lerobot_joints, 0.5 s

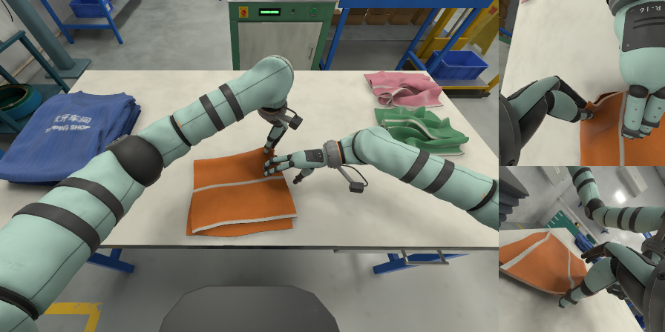R joints 47 59 -49 107 137 -49 -55, 434 -84 859, 0 50 -86, 0 86 50, 81, tips 12 -7 104, 18 86 105, 3 86 105. L joints 79 11 -48 71 96 -120 66, 510 -55 875, -37 30 -88, -69 55 48, 3, tips 12 -27 106, 14 -42 105, 3 -43 107. Torso joints 200. Base. Head 0 46. Camera 166 -2 1308, 56 0 -83, 0 -100 0
{"right_j1.pos": 46.6, "right_j2.pos": 59.4, "right_j3.pos": -48.7, "right_j4.pos": 107.2, "right_j5.pos": 137.3, "right_j6.pos": -49.0, "right_j7.pos": -55.4, "right_grip.pos": 100, "right_thumb_x.pos": 12.3, "right_thumb_y.pos": -7.4, "right_thumb_z.pos": 104.2, "right_index_x.pos": 18.2, "right_index_y.pos": 86.1, "right_index_z.pos": 105.0, "right_middle_x.pos": 3.1, "right_middle_y.pos": 86.2, "right_middle_z.pos": 105.0, "left_j1.pos": 78.7, "left_j2.pos": 11.2, "left_j3.pos": -47.5, "left_j4.pos": 71.0, "left_j5.pos": 96.0, "left_j6.pos": -120.5, "left_j7.pos": 65.8, "left_grip.pos": 3, "left_thumb_x.pos": 11.6, "left_thumb_y.pos": -27.2, "left_thumb_z.pos": 105.9, "left_index_x.pos": 14.2, "left_index_y.pos": -42.0, "left_index_z.pos": 105.1, "left_middle_x.pos": 2.6, "left_middle_y.pos": -43.1, "left_middle_z.pos": 106.5, "t1.pos": 200.1, "forward.pos": 0.0, "left.pos": 0.0, "turn_left.pos": 0.0, "pan.pos": 0.0, "tilt.pos": 45.7}

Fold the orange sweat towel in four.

{"right_j1.pos": 46.7, "right_j2.pos": 56.3, "right_j3.pos": -49.1, "right_j4.pos": 103.1, "right_j5.pos": 137.0, "right_j6.pos": -50.2, "right_j7.pos": -57.1, "right_grip.pos": 100, "right_thumb_x.pos": 12.4, "right_thumb_y.pos": -7.0, "right_thumb_z.pos": 103.9, "right_index_x.pos": 18.1, "right_index_y.pos": 86.3, "right_index_z.pos": 105.0, "right_middle_x.pos": 3.2, "right_middle_y.pos": 86.4, "right_middle_z.pos": 105.4, "left_j1.pos": 78.5, "left_j2.pos": 11.8, "left_j3.pos": -47.4, "left_j4.pos": 72.4, "left_j5.pos": 96.4, "left_j6.pos": -120.7, "left_j7.pos": 65.1, "left_grip.pos": 0, "left_thumb_x.pos": 14.9, "left_thumb_y.pos": -51.9, "left_thumb_z.pos": 97.1, "left_index_x.pos": 16.5, "left_index_y.pos": -30.0, "left_index_z.pos": 99.8, "left_middle_x.pos": 3.8, "left_middle_y.pos": -34.9, "left_middle_z.pos": 102.0, "t1.pos": 200.1, "forward.pos": 0.1, "left.pos": 0.0, "turn_left.pos": 0.0, "pan.pos": 0.0, "tilt.pos": 45.6}
